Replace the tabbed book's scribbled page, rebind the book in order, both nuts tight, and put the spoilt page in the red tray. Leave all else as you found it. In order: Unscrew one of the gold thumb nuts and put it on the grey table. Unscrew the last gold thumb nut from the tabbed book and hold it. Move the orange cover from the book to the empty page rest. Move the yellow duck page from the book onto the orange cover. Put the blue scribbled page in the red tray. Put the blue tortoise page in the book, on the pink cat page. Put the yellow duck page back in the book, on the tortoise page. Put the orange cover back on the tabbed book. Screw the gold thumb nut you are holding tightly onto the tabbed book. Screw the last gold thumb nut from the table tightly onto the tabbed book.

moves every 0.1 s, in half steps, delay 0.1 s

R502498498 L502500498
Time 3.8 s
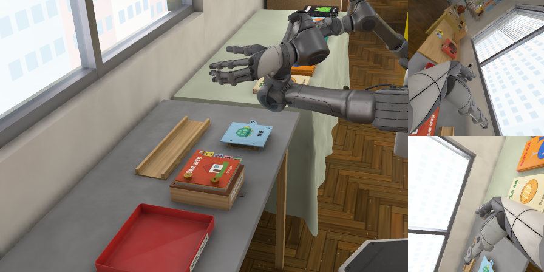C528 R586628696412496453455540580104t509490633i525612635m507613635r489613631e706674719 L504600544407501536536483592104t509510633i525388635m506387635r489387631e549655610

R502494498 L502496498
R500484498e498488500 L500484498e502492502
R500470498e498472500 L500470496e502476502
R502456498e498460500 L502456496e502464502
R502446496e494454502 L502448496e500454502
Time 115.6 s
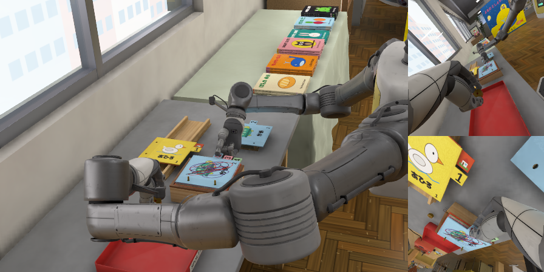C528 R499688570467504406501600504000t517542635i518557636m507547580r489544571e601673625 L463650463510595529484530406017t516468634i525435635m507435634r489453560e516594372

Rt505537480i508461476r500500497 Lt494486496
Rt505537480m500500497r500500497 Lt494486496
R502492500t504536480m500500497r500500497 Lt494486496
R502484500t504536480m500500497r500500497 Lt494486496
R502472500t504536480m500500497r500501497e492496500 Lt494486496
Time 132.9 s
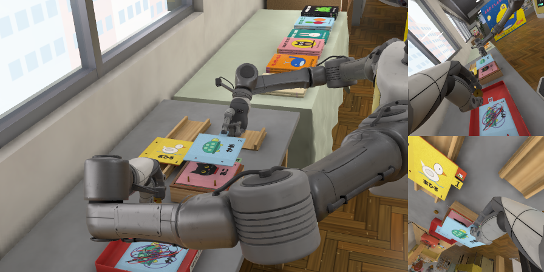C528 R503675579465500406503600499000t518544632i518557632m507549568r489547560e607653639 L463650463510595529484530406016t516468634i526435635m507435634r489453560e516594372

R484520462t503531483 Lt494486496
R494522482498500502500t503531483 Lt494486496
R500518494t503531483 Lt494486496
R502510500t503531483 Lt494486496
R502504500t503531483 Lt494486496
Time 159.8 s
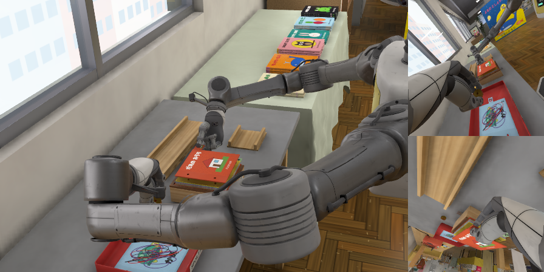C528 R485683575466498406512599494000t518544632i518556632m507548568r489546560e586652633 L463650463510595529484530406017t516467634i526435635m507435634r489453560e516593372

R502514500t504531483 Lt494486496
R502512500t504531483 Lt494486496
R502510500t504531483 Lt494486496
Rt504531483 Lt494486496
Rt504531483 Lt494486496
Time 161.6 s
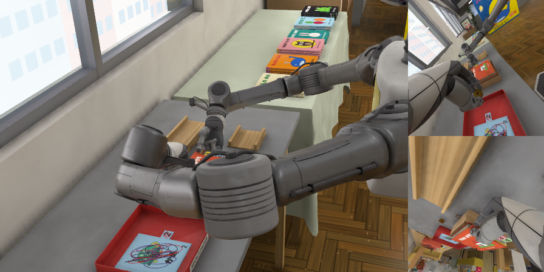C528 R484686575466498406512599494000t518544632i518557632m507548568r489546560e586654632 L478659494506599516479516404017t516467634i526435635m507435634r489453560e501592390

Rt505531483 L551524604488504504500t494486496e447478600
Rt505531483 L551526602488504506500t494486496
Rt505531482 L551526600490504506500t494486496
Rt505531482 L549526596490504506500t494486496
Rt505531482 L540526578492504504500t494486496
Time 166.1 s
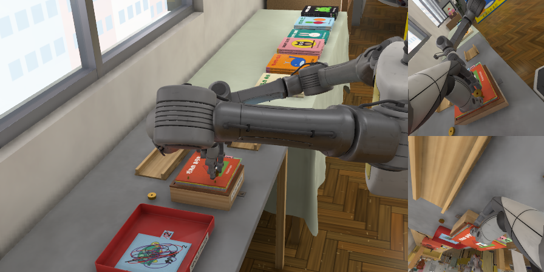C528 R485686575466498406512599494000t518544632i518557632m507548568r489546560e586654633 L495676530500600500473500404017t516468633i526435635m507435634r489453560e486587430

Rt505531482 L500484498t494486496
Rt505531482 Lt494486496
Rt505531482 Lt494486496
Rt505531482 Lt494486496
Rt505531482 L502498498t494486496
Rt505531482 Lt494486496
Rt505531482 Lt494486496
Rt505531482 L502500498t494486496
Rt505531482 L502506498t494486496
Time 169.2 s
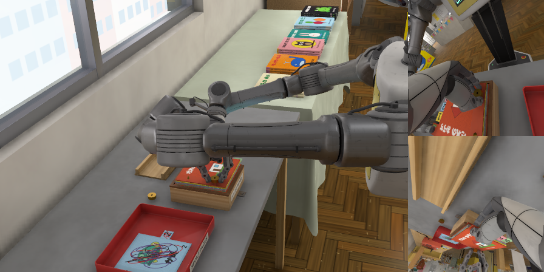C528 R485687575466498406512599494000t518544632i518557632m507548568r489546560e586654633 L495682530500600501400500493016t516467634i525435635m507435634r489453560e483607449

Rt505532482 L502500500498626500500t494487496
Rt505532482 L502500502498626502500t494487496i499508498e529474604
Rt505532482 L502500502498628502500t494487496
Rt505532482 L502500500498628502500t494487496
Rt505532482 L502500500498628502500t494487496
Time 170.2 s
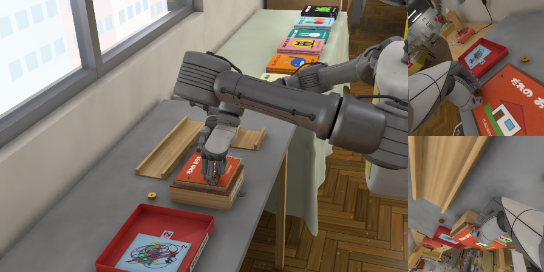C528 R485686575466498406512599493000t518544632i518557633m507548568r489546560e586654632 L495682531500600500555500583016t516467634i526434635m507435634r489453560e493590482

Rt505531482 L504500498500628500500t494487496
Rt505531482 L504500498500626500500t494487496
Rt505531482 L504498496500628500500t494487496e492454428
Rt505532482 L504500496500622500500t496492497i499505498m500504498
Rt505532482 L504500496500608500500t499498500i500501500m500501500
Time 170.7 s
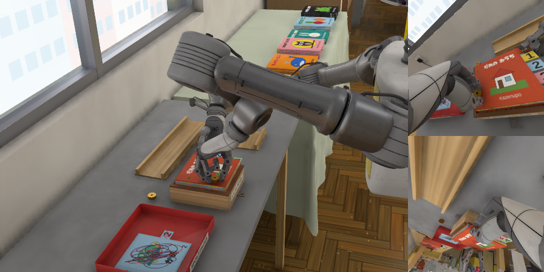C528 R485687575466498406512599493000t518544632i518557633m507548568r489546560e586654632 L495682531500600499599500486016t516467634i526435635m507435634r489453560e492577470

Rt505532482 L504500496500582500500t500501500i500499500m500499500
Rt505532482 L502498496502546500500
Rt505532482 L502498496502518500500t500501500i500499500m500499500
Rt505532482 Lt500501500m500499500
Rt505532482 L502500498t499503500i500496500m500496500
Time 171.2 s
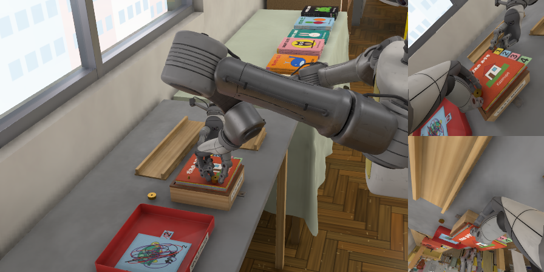C528 R485687575466498406512599493000t518544632i518557633m507548568r489546560e586654632 L495682530499600500581500441020t515469634i526432636m507433634r489453560e490573457

Rt505532482 Lt499505500i499492499m500492500r500502504
Rt505532482 Li499492499m500492501r500501506
Rt505532482 L502498498500490500500i500496500m500496501r500501506
Rt505532482 L502498498500460498500r500501506e504506534
Rt505532482 L502496498500426498500r500502505
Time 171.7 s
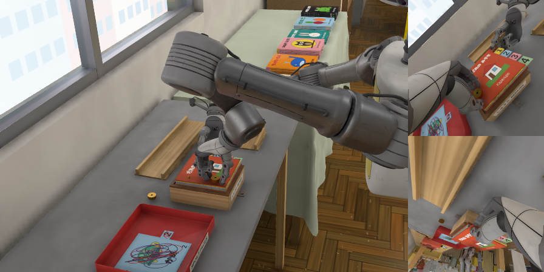C528 R485687575466498406512599494000t518544632i518557633m507548568r489546560e586654632 L496682530500600500587500451033t515474634i526424635m507425635r489455567e491573459

Rt505532482 L500496500500398500500
Rt505532482 L500496500500382502500
Rt505532482 L502498500498374502500r500500501e512544586
Rt505532482 L504496498498372500500
Rt505532482 L504496500500372500500
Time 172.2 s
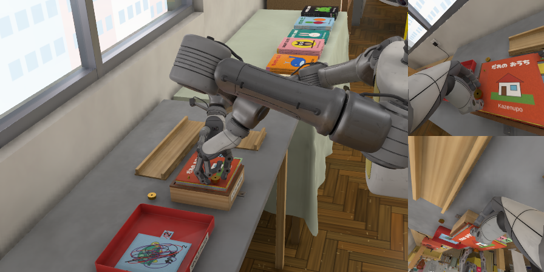C528 R485687575466498406512599493000t518544632i518557633m507548568r489546560e586654632 L496681531500600500588499547033t515474634i526425635m507425635r489457571e493582478

Rt505532482 L502498498500374500500
Rt505532482 L500500498498374500500
Rt505532482 L502500498498374500500
Rt505532482 L502500498500374500500
Rt505532482 L500498498500374500500
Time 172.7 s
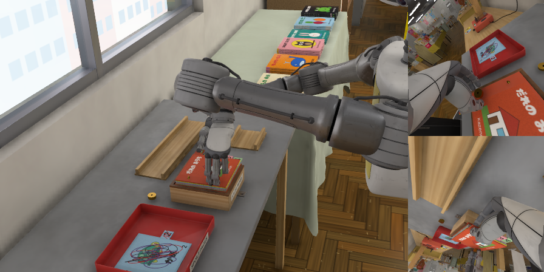C528 R485687575466498406512599494000t518544632i518557633m507548568r489546560e586654632 L496681531500600500507500600033t515474634i526425635m507425635r489457571e492594482

Rt505532482 L500498496500374500500e480550460
Rt505532482 L500500496500374500500
Rt505532482 L500500496502374500500
Rt505532482 L500500496502374500500e474526410
Rt505532482 L500498494502374500500
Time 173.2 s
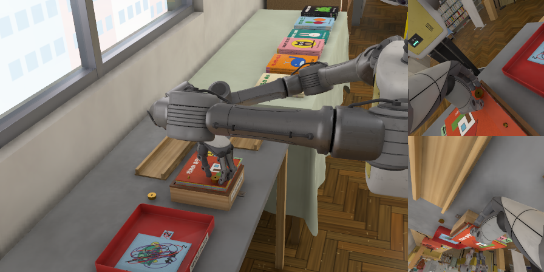C528 R485687575466498406512599494000t518544632i518557633m507548568r489546560e586654632 L496681531500600499414500550033t515474634i526425635m507425635r489457571e487605471

Rt505532482 L500498496502372500500
Rt505532482 L500496496504372500500
Rt505532482 L500498496504374500500
Rt505532482 L502498496504374500500
Rt505532482 L502500498502378500500t500499500i500503500m500502500
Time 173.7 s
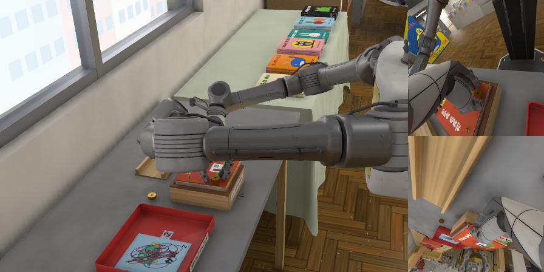C528 R485687575466498406512599494000t518544632i518557633m507548568r489546560e586654633 L496681531500600498417499444033t515474634i526425635m507425635r489457571e483606443

Rt505532482 L502498498504392500500t501496500i500505500m500504500
Rt505532482 L502498498504418500500t501492501i500505500
Rt505532482 L502498498504456500500t501495501i500505500m500504501
Rt505532482 Li500505500m500504500
Rt505532482 L502498498502498502500t500502499m500505500
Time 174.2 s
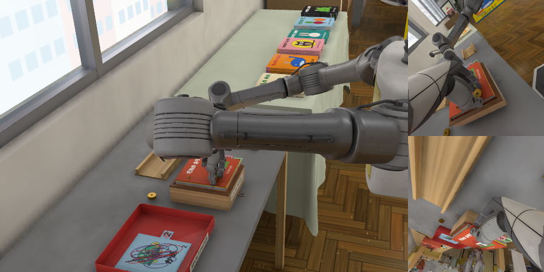C528 R485686575466498406512599494000t518544632i518557633m507548568r489546560e586654632 L496682531501600499473500404023t515469635i526431636m507430636r489457571e485592431

Rt506532482 Lt501494498i499501499m500501499r500500499
Rt506532482 Lt501488497i499503499m500502499r500500497
Rt506532482 L502498498500510500500t502482495i499506497m500504497
Rt506532482 L502498500500540500500t501483495m500506497r500500497
Rt506532482 L502498500500572500500t501483495i499508497r500500497e490570518
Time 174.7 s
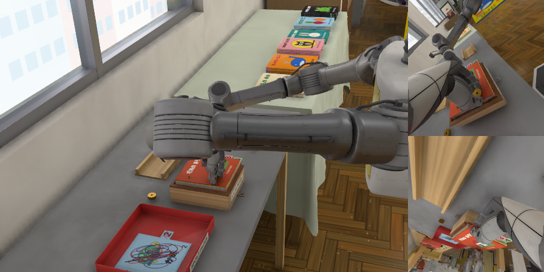C528 R485687575466498406512599494000t518544632i518557633m507548568r489546560e586654632 L496682530500600500468500405017t516466634i526433635m507433634r489456569e485592431

Rt506532482 L502500500500602500500t501484496r500500497
Rt506532482 L504498500500618500500t501484496r500500497
Rt506532482 L504498500500626500500t501484495r500499497
Rt506532482 L504498500500628500500t501484495r500499497
Rt506532482 L504498500498628500500t501484495r500499497
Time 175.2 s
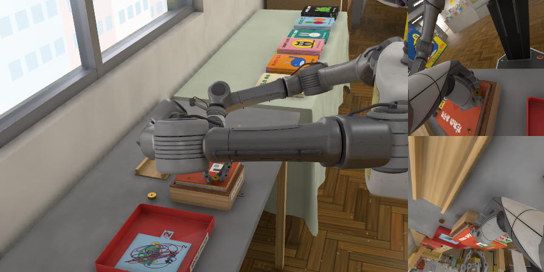C528 R485687575466498406512599494000t518544632i518557633m507548568r489546560e586654633 L495682531500600501402500481017t516466634i526433635m507433634r489456563e483608449

Rt506532482 L504498500498628500500t501484495
Rt506532482 L504498498498628500500t500484495r500499498
Rt506532482 L504498498498626500500t500484495
Rt506532482 L504498498498626502500t500484495r500498499
Rt506532482 L504498498498628502500t500484495e528456572
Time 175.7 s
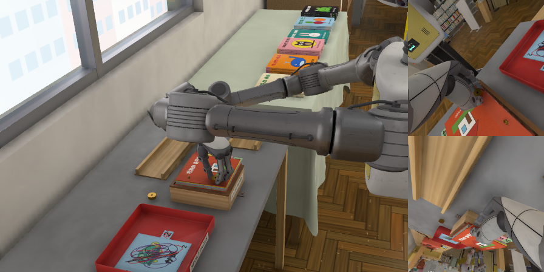C528 R485687575466498406512599493000t518544632i518557633m507548568r489546560e586654633 L495682531501600501431500573016t516466634i526433635m507433634r489454561e487606471

L504498496498628502500t500484495
L502498496498628502500t500484495
L502498496498628502500t500484495i498508498
L502498496500626502500t500484495
L500498498500626502500t500484495
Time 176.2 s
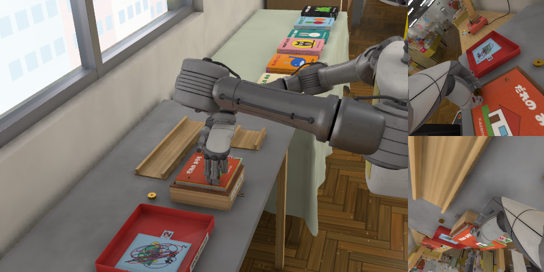C528 R485687575466498406512599493000t518544632i518557633m507548568r489546560e586654632 L496682531501600500546499589017t516466634i525432635m507433634r489453560e492591482

L500498498500626502500t500485495
L500498498500626502500t500485495e498446460
L500498498500626500500t500485495
L502498498500626500500t499485495
L502498498500620500500t500490497i500506498m500504499e488466416
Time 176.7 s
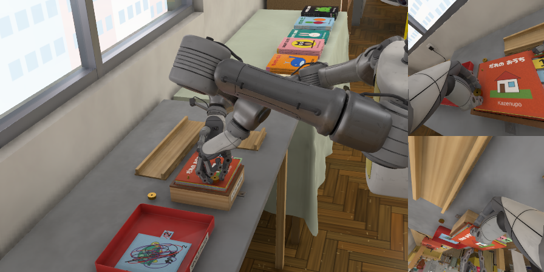C528 R485687575466498406512599493000t518544632i518557633m507548568r489546560e586654632 L496682531500600500600500508017t516466634i525433635m507433634r489453560e492580473

L502498498500604500500t500498500i500501500m500501500
L502498498502580500500t500501500i500499500m500499500
L502498498502544500500
Li500499500m500499500
Lt500500499i500499500m500499500
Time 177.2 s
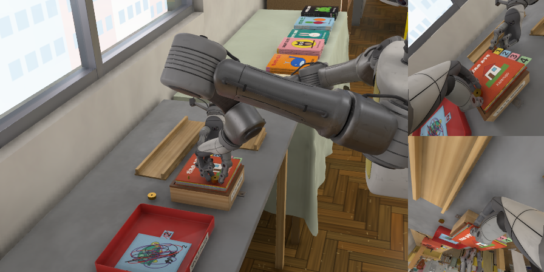C528 R485687575466498406512599494000t518544632i518557633m507548568r489546560e586654632 L496682531500600500581500442020t516468634i525431635m507432634r489453560e490574456

Lt500503500i500496500m500496500
Lt499506500i500495500m500493500r500502504
L500498498500474500500r500503507
L500498498500440498500i500497500m500497501r500503507e504512548
L502498500500408498500t500501500r500501506
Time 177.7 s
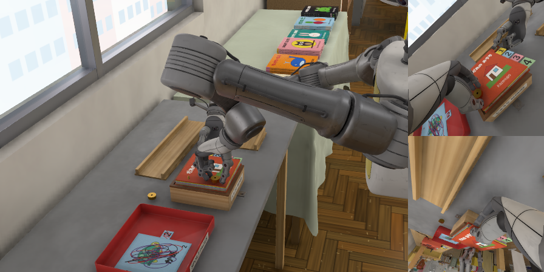C528 R485687575466498406512599494000t518544632i518557633m507548568r489546560e586654633 L496682531501600500591499458032t515474634i525426635m507425635r489456567e490575460

L500496500500386500500r500500504
L500496498498376502500r500500503
L502498498498372502500
L502500498498372500500e508552562
L502498498498374500500
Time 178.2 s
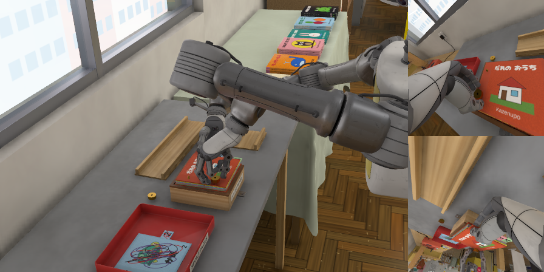C528 R485687575466498406512599494000t518544632i518557633m507548568r489546560e586654632 L495681531500600501587499550033t515474634i525425635m507425635r489456571e492582476

L500498496498374500500
L502500496500374500500
L502500498500374500500
L502500498500374500500
L500498498500374498500
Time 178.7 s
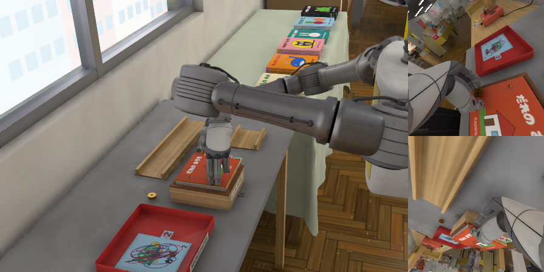C528 R485687575466498406512599494000t518544632i518557633m507548568r489546560e586654632 L496681531500600500482500598033t515474634i525425635m507425635r489456571e491599480

L500498496500374498500
L500498496500374500500e476538436
L500500496500374500500
L500500496502374500500
L502500496502374500500
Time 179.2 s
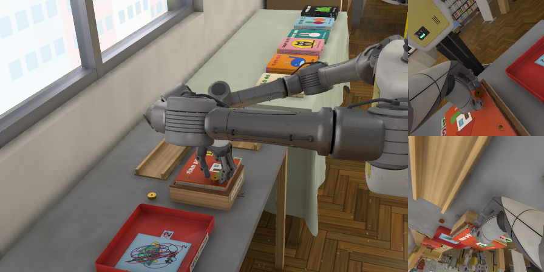C528 R485687575466498406512599494000t518544632i518557633m507548568r489546560e586653632 L495681531500600499408500538033t515474634i525425635m507425635r489456571e486607468

L502498496502374498500e483504384
L502498496502372498500
L500498496502372500500
L500498496504374502500m500501500
L502500496504388500500t501496500i500504500m500505500
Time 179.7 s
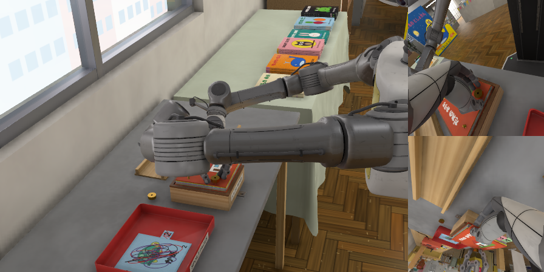C528 R485687575466498406512599494000t518544632i518557633m507548568r489546560e586654633 L495682531500600498425499434033t515474634i525425635m507425635r489456571e483606440

L504498498504406500500i500507500
L502498498504440500500t501496500i500504500m500505500
L502496500t500497500i500504500m500505500
L502498498502494500500t500497500i500504500
Lt500499500i500501500m500501500
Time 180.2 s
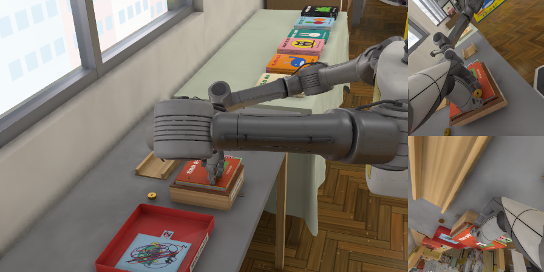C528 R485687575466498406512599494000t518544632i518557633m507548568r489546560e586654632 L495682531501600500473500404021t515470634i526432635m507433635r489456571e485593431

Lt500494498i500501499m500501498r500500499
L502498498500504502500t501488496i499504498m499505497r500500497
L502498498500528502500t501485495i499506498m499507497
L502498500500560500500t501486496r500500497
L502500500500592500500t501486496i499507498m500506498r500500497
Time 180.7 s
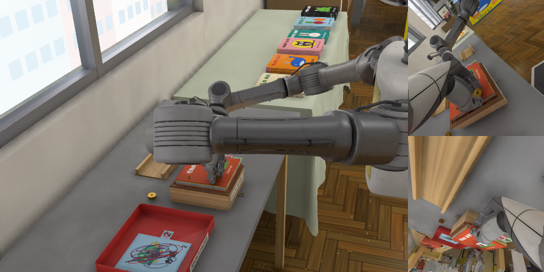C528 R485687575466498406512599494000t518544632i518557633m507548568r489546560e586654633 L495682531500600500455500411017t516467633i525433635m506434634r489456568e484599431

L502500500500612500500t500486496r500500497
L502498500500624500500t500486496m500506498r500500497
L502498500500626500500t500487496r500499497
L502498500500628500500t500487496r500499497
L502498498498628500500t500487496r500499497
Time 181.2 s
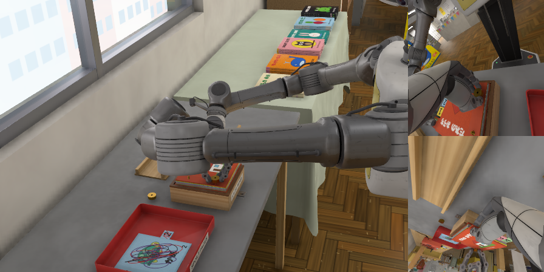C528 R485687575466498406512599494000t518544632i518557633m507548568r489546560e586654632 L495682531500600501401500483017t516466633i525433635m506434634r489456564e483610447

L502498498498628502500t500487496r500499498
L502498498498626502500t500487496r500499498
L502498498498626502500t500487496r500498499e529466596
L502498498498626504500t500487497
L502498498498628504500t499487497e528446566
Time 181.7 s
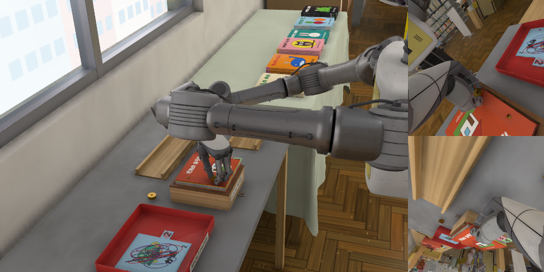C528 R485687575466498406512599493000t518544632i518557633m507548568r489546560e586654633 L495682531501600501451500587017t516466633i525433635m506434634r489453560e489604476

L502496498500628502500t499487497e528428552
L500496498500628502500t499487496i499508498
L500498498500628502500t499487496
L500498498500628502500t499487496
L500498498500626502500t499487496
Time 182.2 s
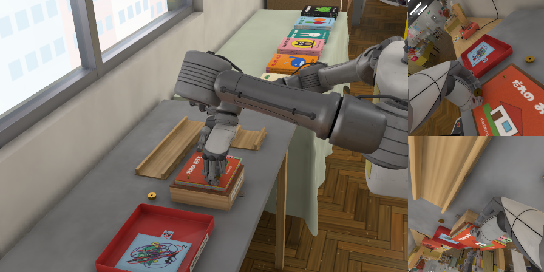C528 R485687575466498406512599493000t518544632i518557633m507548568r489546560e586654632 L496682531501600500557499582017t516466634i526433635m506433635r489453560e493587482

L500498498500626502500t499487496
L500498500502626502500t499487496
L500498500502626502500t499487496i499507498
L500498498502624500500t499489497i499505499m500506498
L502496498500612500500t499495498i500502499m500502499
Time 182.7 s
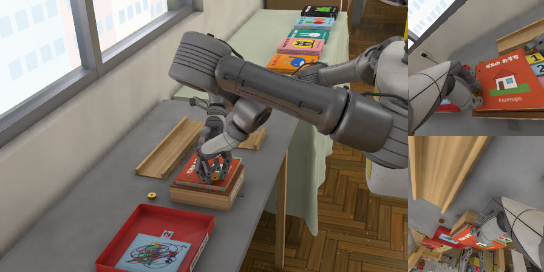C528 R485687575466498406512599494000t518544632i518557633m507548568r489546560e586654632 L495682531500600500600500495017t516467634i525434635m506434635r489453560e492577472

L502496498502594500500t500499500i500499500m500499500
L502498500502560500500t500499500i500499500
L500498498502524500500t500499500i500498500m500498500
Lt500500499
Lt500501499i500497500m500497500
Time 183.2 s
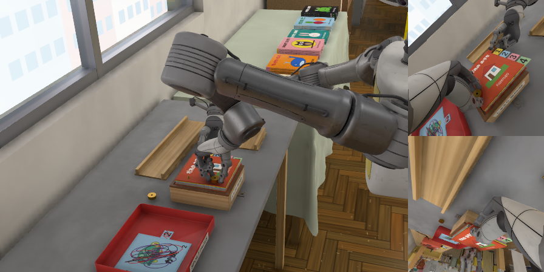C528 R485687575466498406512599493000t518544632i518557633m507548568r489546560e586654633 L495682531500600500581500441021t515469634i526432635m506432635r489453560e490573456

Lt499504499i500494500m500494500r500501502
Lt499505500r500502505
Li500496501r500501506
Lt500501501m501498501r500501506
Lr500501505
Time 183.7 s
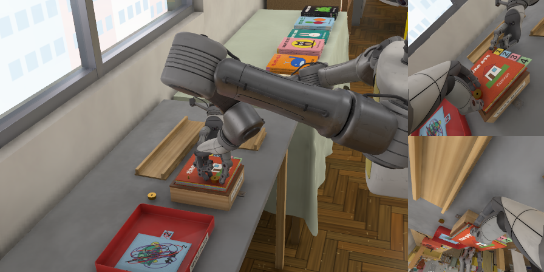C528 R485687575466498406512599494000t518544632i518557633m507548568r489546560e586654632 L495682531500600500581500442032t515474634i526426635m506426635r489455566e490573456

Li500499500r500502504
Lr500501503
hold
L500498496500488500500
L500498496500458500500
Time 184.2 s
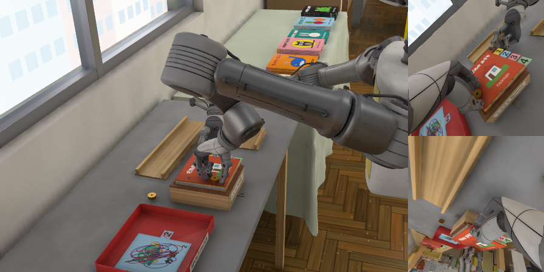C528 R485687575466498406512599494000t518544632i518557633m507548568r489546560e586654632 L495682531500600500582500442033t515474634i526425636m507425636r489456571e490573456

L502498498500424500500e506516564
L502498500500396500500
L502496500498380502500
L502496498498374500500
L502496496498374500500
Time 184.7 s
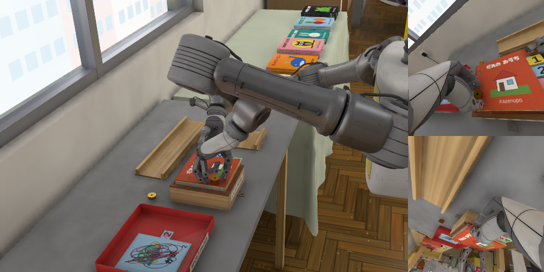C528 R485687575466498406512599493000t518544632i518557633m507548568r489546560e586654632 L495682531500600500598500518033t515474634i526425636m507425636r489456571e492578471

L502498496498374500500e506552552
L502498498498374500500
L502500498500374500500
L502500498500374500500
L500500498500374500500
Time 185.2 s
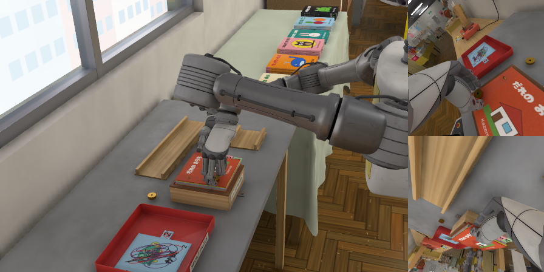C528 R485687575466498406512599494000t518544632i518557633m507548568r489546560e586654632 L495681531500600500527500596033t515474634i526425636m507425636r489456571e492591482

L500498498500374500500
L500500496500374500500
L500500496502374500500e478540444
Re492502496 L500500496502374500500
L500498496502374500500
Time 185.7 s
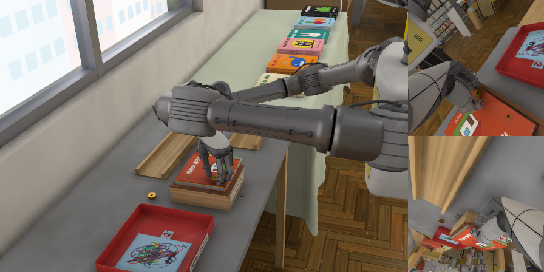C528 R485687575466498406512599493000t518544632i518557633m507548568r489546560e586654633 L495682531499600499418500558033t515474634i526425636m507425636r489456571e487605470

R502496498500498500500 L500496496502374498500
R502500496 L502500496502374498500
L500498498504374500500
L500498498504372500500
L502498496504372500500
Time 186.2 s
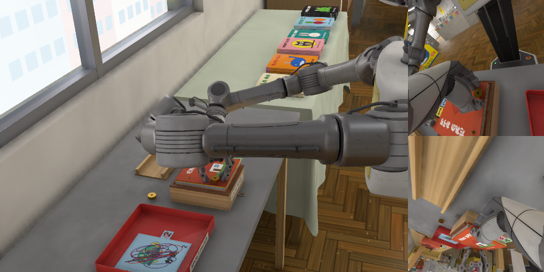C528 R485687575467498406512599494000t518544632i518557633m507548568r489546560e585654632 L495682531499600499407499463033t515474634i526425636m507425636r489456571e483607448

L502500496502380500500t500497500i500503500m500504500
R502498498 L502498498504396500500t501495500i500506500m500506500
L502498498504420500500t501495500m500506500
L502496498504458500500t501496500i500506500m500506500
Lt501496500i500505500
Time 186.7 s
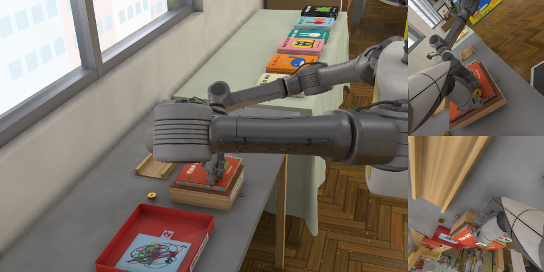C528 R485687575467498406512599494000t518544632i518557633m507548568r489546560e585654632 L495682531501600499471500404022t515469634i526430636m507431636r489456571e484594431

Lt500499500i500501500m500501500
Lt500494498i499502499m500503498r500500499
L502500498500512502500t501489497i499505498m499506497r500500497
L502500498500542502500t501489497
L502498498500576500500t501489497i499506498m499507498r500500497
